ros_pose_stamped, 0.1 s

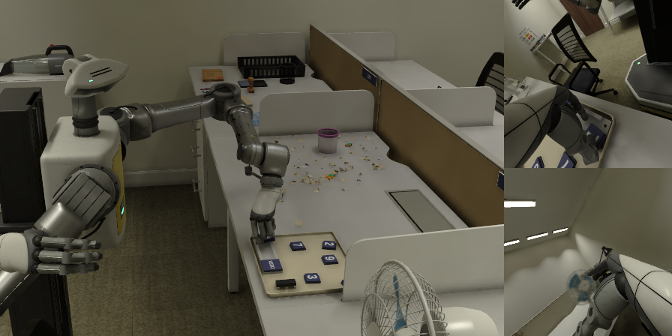R 110 -596 355, 95 26 -18, 31 -90 31, 104, tips 9 -10 133, 25 112 135, 7 113 135, -11 113 131. L 517 -9 24, 16 1 -99, 49 86 9, 17, tips 16 -28 122, 18 -75 123, 7 -47 80, -10 -43 71. Base. Camera 266 -1634 920, 12 92 -38, 99 -13 1
right_pose: {position: {x: 0.1101, y: -0.5961, z: 0.3549}, orientation: {x: 0.735, y: 0.225, z: 0.639, w: 0.019}}
right_gripper: {position: 0.1037}
right_thumb: {thumb_x: 0.0088, thumb_y: -0.0100, thumb_z: 0.1331}
right_index: {index_x: 0.0249, index_y: 0.1123, index_z: 0.1349}
right_middle: {middle_x: 0.0065, middle_y: 0.1127, middle_z: 0.1353}
right_ring: {ring_x: -0.0114, ring_y: 0.1131, ring_z: 0.1313}
left_pose: {position: {x: 0.5174, y: -0.0089, z: 0.0244}, orientation: {x: 0.259, y: 0.962, z: 0.027, w: 0.077}}
left_gripper: {position: 0.0167}
left_thumb: {thumb_x: 0.0159, thumb_y: -0.0278, thumb_z: 0.1221}
left_index: {index_x: 0.0175, index_y: -0.0745, index_z: 0.1233}
left_middle: {middle_x: 0.0070, middle_y: -0.0470, middle_z: 0.0797}
left_ring: {ring_x: -0.0105, ring_y: -0.0433, ring_z: 0.0712}
base: {forward: 0.0000, left: 0.0000, turn_left: 0.000}

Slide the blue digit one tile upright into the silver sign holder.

right_pose: {position: {x: 0.1102, y: -0.5963, z: 0.3548}, orientation: {x: 0.735, y: 0.225, z: 0.639, w: 0.019}}
right_thumb: {thumb_x: 0.0088, thumb_y: -0.0099, thumb_z: 0.1331}
right_index: {index_x: 0.0249, index_y: 0.1122, index_z: 0.1349}
right_ring: {ring_x: -0.0114, ring_y: 0.1130, ring_z: 0.1314}
left_pose: {position: {x: 0.5174, y: -0.0092, z: 0.0242}, orientation: {x: 0.259, y: 0.962, z: 0.027, w: 0.077}}
left_gripper: {position: 0.0215}
left_thumb: {thumb_x: 0.0156, thumb_y: -0.0241, thumb_z: 0.1222}
left_index: {index_x: 0.0173, index_y: -0.0754, index_z: 0.1233}
left_middle: {middle_x: 0.0070, middle_y: -0.0470, middle_z: 0.0795}
left_ring: {ring_x: -0.0105, ring_y: -0.0434, ring_z: 0.0710}
base: {forward: -0.0001, left: -0.0001, turn_left: 0.000}
